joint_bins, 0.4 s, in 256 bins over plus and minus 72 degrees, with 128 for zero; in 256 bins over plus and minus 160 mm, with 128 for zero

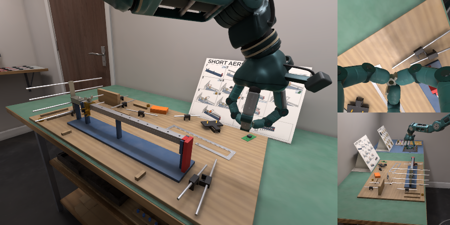R joints 31 46 44 -22 -56 -144, 575 -331 157, 0 0 -100, -50 86 0, 9, tips 0 -15 136, 9 5 136, -11 6 136. Torso joints 797. Base. Camera 210 -362 315, 78 50 -38, 56 -83 5

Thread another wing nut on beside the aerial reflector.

126 127 130 127 126 131 0 128 128 128 128 127 128 128 128 128 128 128 128 128
